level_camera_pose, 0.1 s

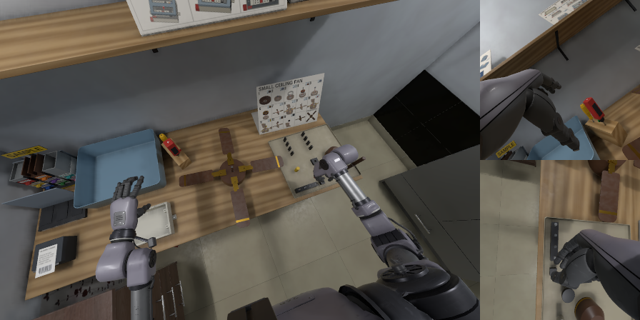R 435 779 239, 59 79 -19, -76 62 19, 14, tips 15 32 125, 22 62 125, 5 61 125, -11 40 66, -27 37 59. L -355 587 128, -10 71 70, 10 71 -70, 96, tips 15 12 123, 26 -105 124, 5 -106 125, -16 -106 122, -40 -102 103. Base. Head -18 66. Camera 915, 0 91 41, 100 0 0
R609695310559579481424562519014t500500500i500500500m500500500r500500500l500500500 L411647282490571570510571430096t500500500i500500500m500500500r500500500l500500500 B500500500 E500500

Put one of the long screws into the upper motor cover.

R608695310558580482423561520014t500499500r500501499 E501500
